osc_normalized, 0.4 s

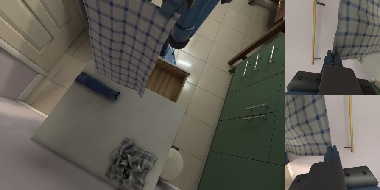R 568 -97 1291, 94 23 -27, 27 6 96, 3. L 566 107 1291, 94 -21 -27, -26 6 -96, 9. Base. Camera 844 164 1521, -30 -6 -95, -45 89 8

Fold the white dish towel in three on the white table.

[0.000, 0.000, 0.000, 0.000, 0.000, 0.000, 0.90, 0.000, 0.000, 0.000, 0.000, 0.000, 0.000, 0.89, 0.000, 0.622, 0.000]
